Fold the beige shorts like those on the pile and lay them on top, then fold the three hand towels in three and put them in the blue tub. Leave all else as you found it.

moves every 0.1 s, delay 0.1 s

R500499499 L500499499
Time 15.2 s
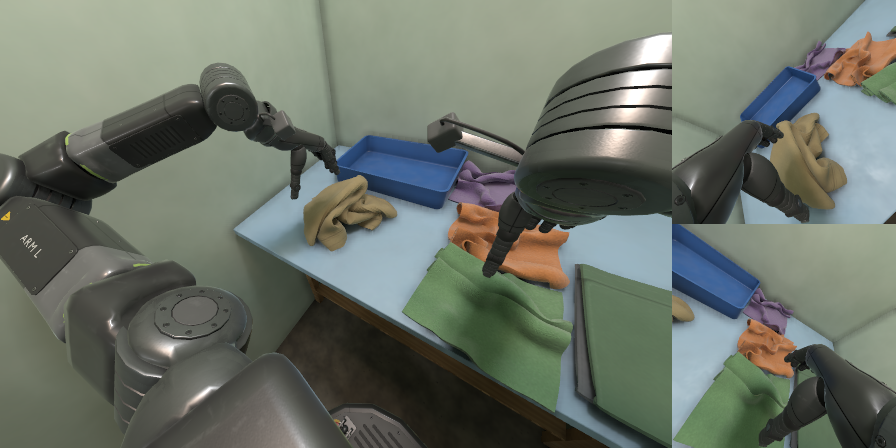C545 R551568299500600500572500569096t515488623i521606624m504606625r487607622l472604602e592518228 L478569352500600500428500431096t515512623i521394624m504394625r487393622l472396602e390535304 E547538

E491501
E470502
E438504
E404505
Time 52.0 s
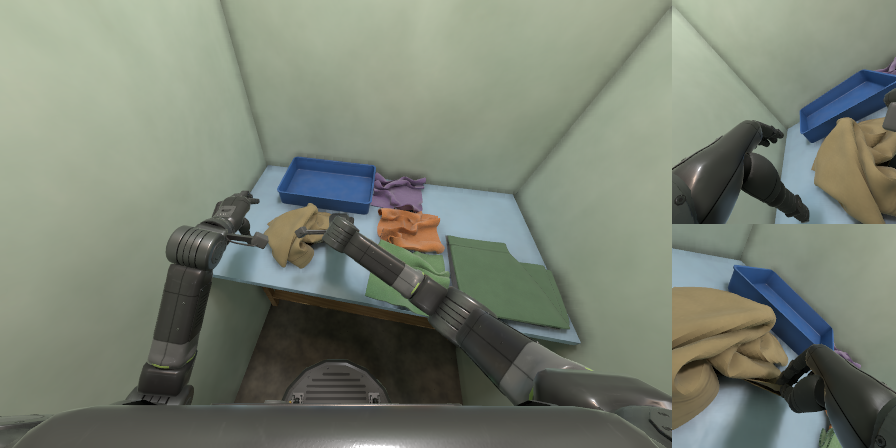C550 R499653361500599512501488599000t511550620i520553625m504559627r488550622l472551609e563617283 L441617347500591542500542409096t515512623i521394624m504394625r487393622l472396602e420630245 E500550

R518493491500491501500e524502491
R519494491500490500500m501487494e525501490
R519495491500490500500
R519496493500490500500
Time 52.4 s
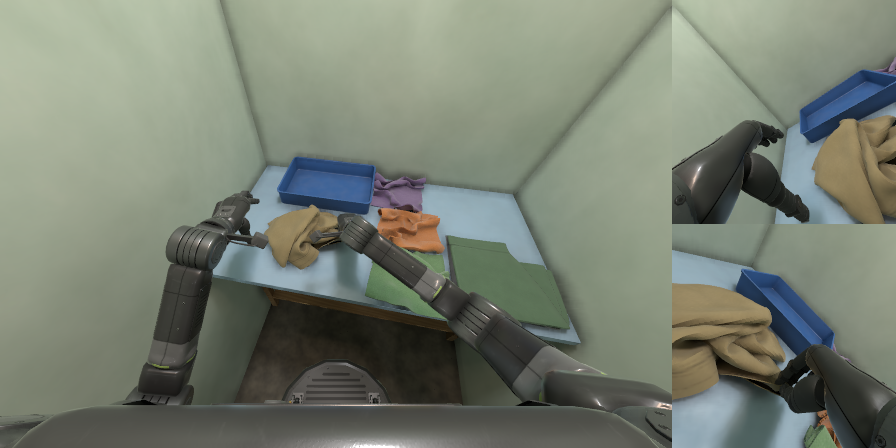C550 R506651357498599512488488599000t511550620i521553625m504558626r488550622l472551609e572617280 L441617347500591542500542409096t515512623i521394624m504394625r487393622l472396602e420630245 E500550

R517497494500492500500
R513498495500494500500
R508499496500496501500
hold
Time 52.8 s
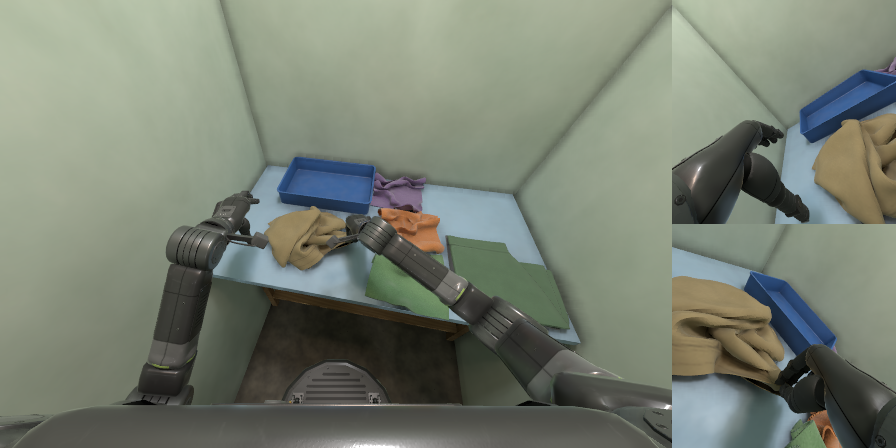C550 R512650355497599512477488597000t511550620i521553625m504558627r488550622l472551609e581616278 L441617347500591542500542409096t515512623i521394624m504394625r487393622l472396602e420630245 E500550

R502500499500499500500
R500499499
hold
hold
hold
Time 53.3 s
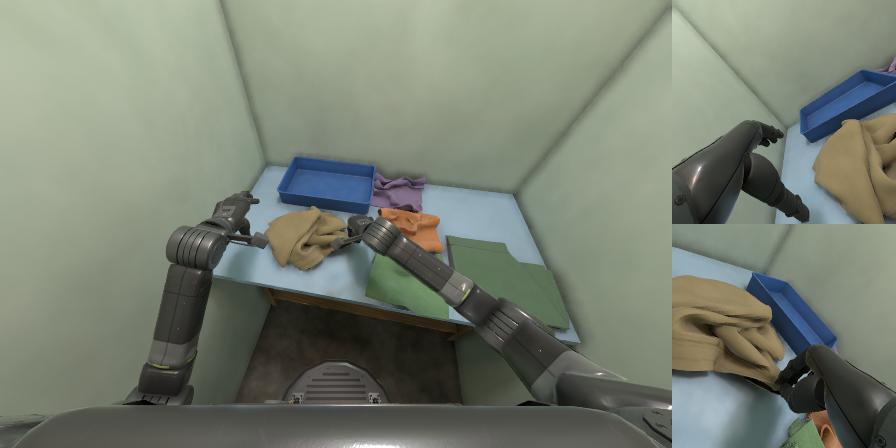C550 R513650355497599512475488596000t511550620i521553625m504557627r488550622l472551609e583616277 L441617347500591542500542409096t515512623i521394624m504394625r487393622l472396602e420630245 E500550

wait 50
R501499500500499500500 L503501499499501500500t500499500r500501500l500501500
R501499500500497500500 L505504498498501500500t500494502i500503501m500502500r500504500l500503501
R501499500500495500500 L508507496497502500500t500498501i500502501r500502500l500501501
R501499499500494500500 L511509495496503500500t500493502m500501500r500505500l500503502
R501499499500494500500 L512511495496504500500t500486502i500505501m500503500
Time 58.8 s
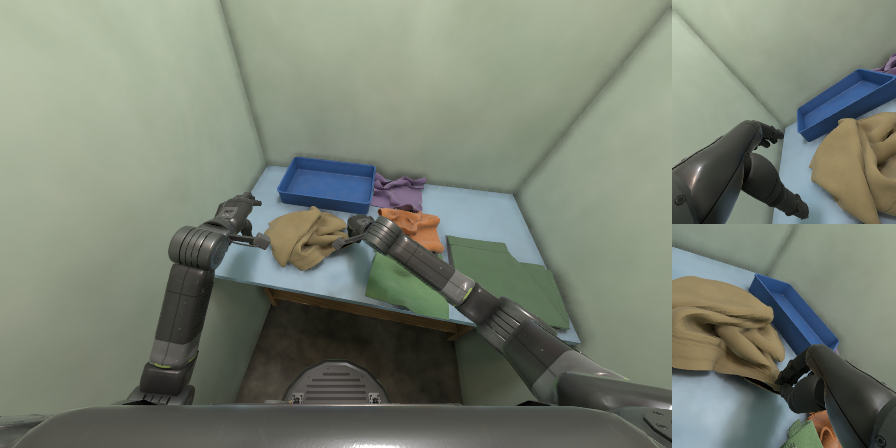C550 R513650355496599511472488595000t511550620i521552625m504557626r488550622l472551609e584615277 L443618346501592540499540408096t515509624i521396625m504395625r488396622l472398603e420630245 E500550

R500499499500494500500 L512512496496504500500t500495500i500504500m500505500r500505500l500501501
R500499500500494500500 L512513496495504501500i500502500r500504500l500501501
R500499500500494500500 L512513496495503501500t500502499m500505500r500505500l500502501
R501499500500494500500 L512513496495503500500i500496498m500505500l500504502
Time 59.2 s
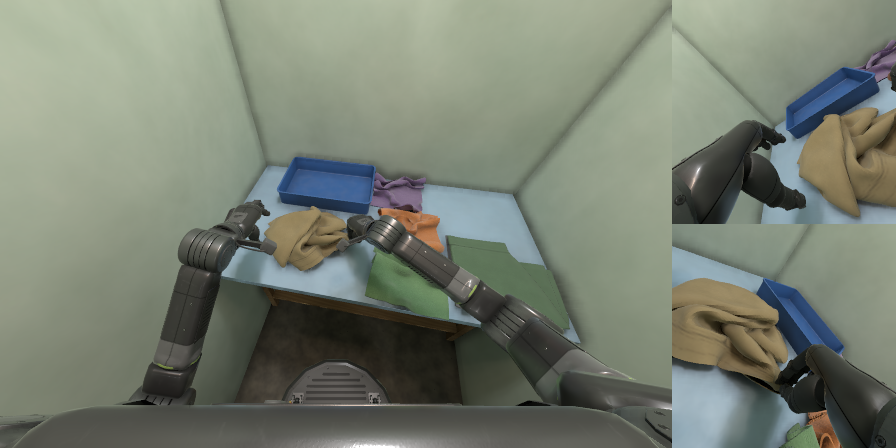C550 R513650355496599511464488592000t511550620i521552625m504558626r488550622l472551609e586614278 L448624344502594534494535406084t515501625i521404627m504399625r488401622l472399604e421630245 E500550

R501499500500494500500 L513514495495503500500t500496500i500499498m500505500r500505500
R501499500500494500500 L513515495495504500500i500501499m500505500
R500499500500495501500 L512515496495504501500t500496500i500496499m500501500r500501500l500502501
R500499500500495501500 L512516496495504501500t500484500i500503501m500505500r500501500l501504502
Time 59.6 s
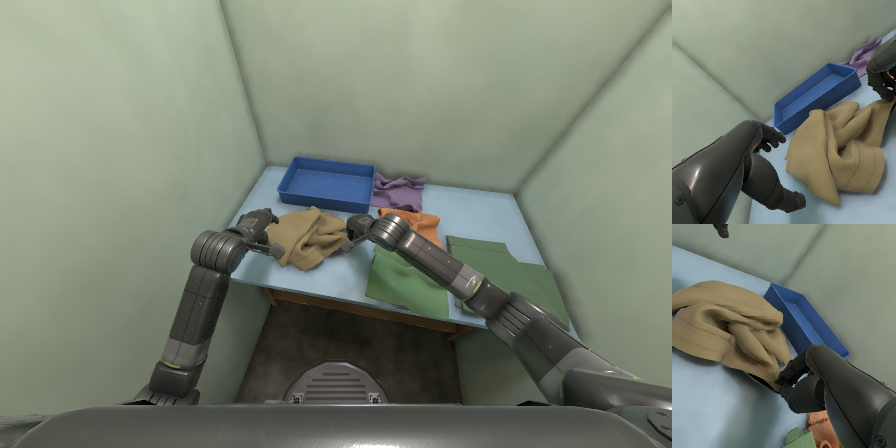C550 R513650355495599511456488589000t511550620i521552625m504557626r488550622l472551609e588612279 L452629342503596528489528405079t515499625i521405626m504405625r488406622l472403606e422631245 E500550

R500499499500495500500 L513516496495503501500t500497500i500502499r500505500l501503501
R500499499500495500500 L513516496494503501500t500498500i500508499m500505500l500504501
R501499499500495500500 L513517496494503501500t500501499i500505498m500505500r500505500l500503501
R501500499500495500500 L512516497495503501500i500508499m500505500r500505500l500506502
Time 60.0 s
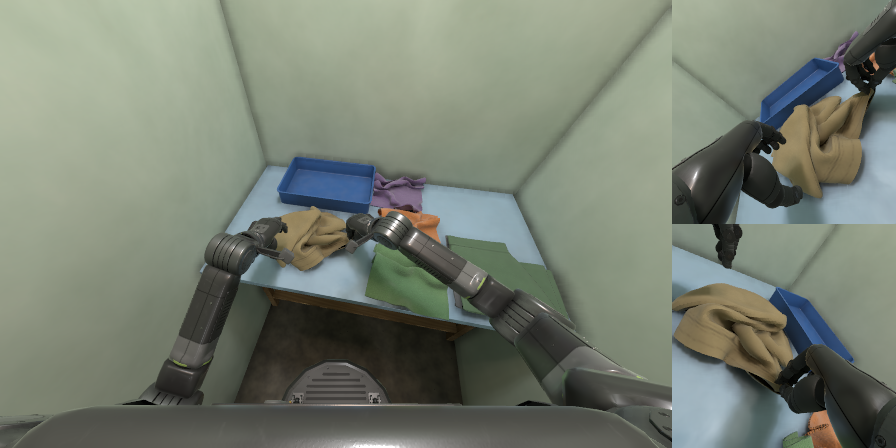C550 R513650355494599510450488586000t511550620i521552625m504558627r488550622l472551609e589611279 L458636341503598520484520403068t515492625i521408626m504410625r488410622l473407608e423631245 E500550

R500499500500496500500 L513518496494503501500i500504500m500505500r500505500l500508501
R500499500500496500500 L513519497494503501500t500497500i500506500m500505500r500505500
R500498500500496500500 L513520497494504501500t500493500m500502500r500505500l500505500
R500499499500496500500 L513520497494504501500t501482499i500509500m500504500
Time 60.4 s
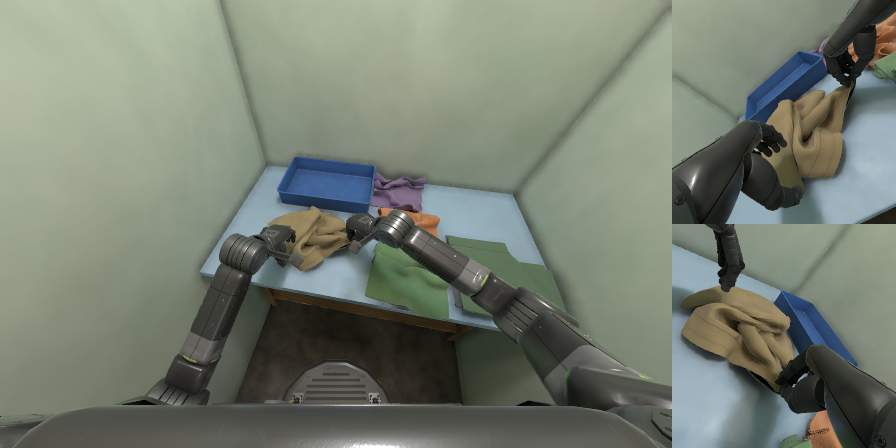C550 R513650355493599510445488583000t511550620i521552624m504558627r488550622l472551609e590609280 L463644339502599512480512403060t515490624i521415625m504416625r488416622l473416609e426631246 E500550

R500499499500496500500 L514520497494503501500t500497500i500503500m500504500r500504500l500504500
R500499499500497500500 L513519497495502501500t499500500i500505500m500505500r500503500e501500505
R500499499500497500500 L511518497496502501500t499500500m500501500r500506500l500505500e498499505
L507514497496502501500t500492499i500505500m500501500e499499504
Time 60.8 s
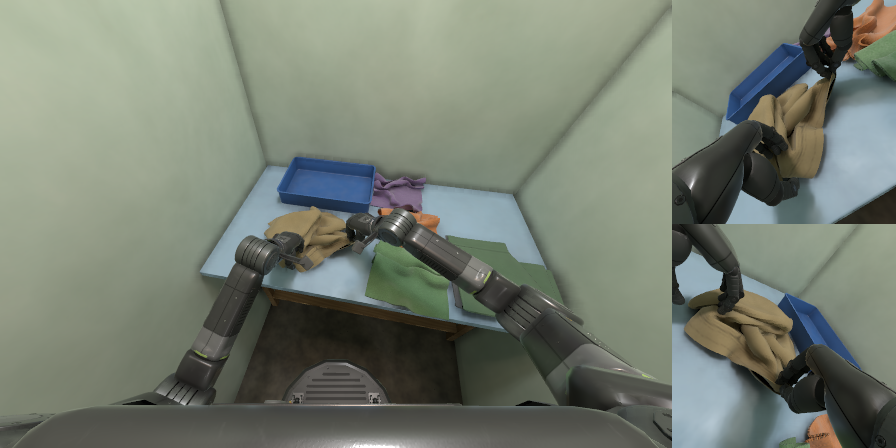C550 R513650355493599509441488580000t511550620i521552624m504558627r488550622l472551609e591608281 L468652338501600504476504403046t516482624i521421625m504420625r488421622l472420609e427632247 E500550

L505509498t500500501i500501500r500503500
L503504499499501500500t500497500i500504500m500504500r500504500l500504500
Lt500505501i501500500m500503500r500498500l500498500
Lt500503500
